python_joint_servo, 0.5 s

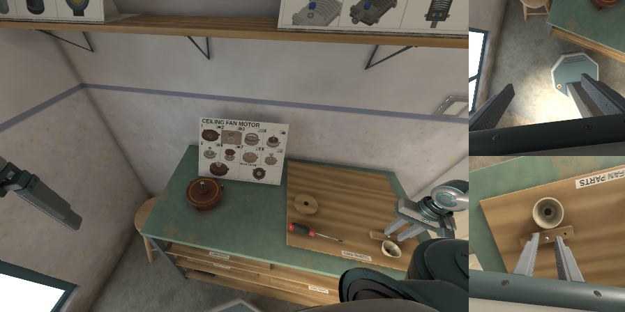R joints 66 109 -110 111 -99 47 -125, 210 -670 922, 0 0 -100, 77 63 0, 30. L joints 102 61 -69 141 -61 104 -96, 357 282 1277, 0 0 -100, 0 -100 0, 128. Torso joints 863. Base. Camera 131 -25 1591, 68 -21 -70, -29 -96 0
right.servo_j([1.143, 1.905, -1.917, 1.938, -1.728, 0.824, -2.189])
right.gripper.move(0.030)
left.servo_j([1.784, 1.071, -1.211, 2.462, -1.070, 1.821, -1.668])
left.gripper.move(0.128)
torso.move(0.863)
base.move(0.000, 0.000, 0.000)

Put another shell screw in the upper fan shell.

right.servo_j([1.133, 1.876, -1.954, 1.919, -1.747, 0.776, -2.168])
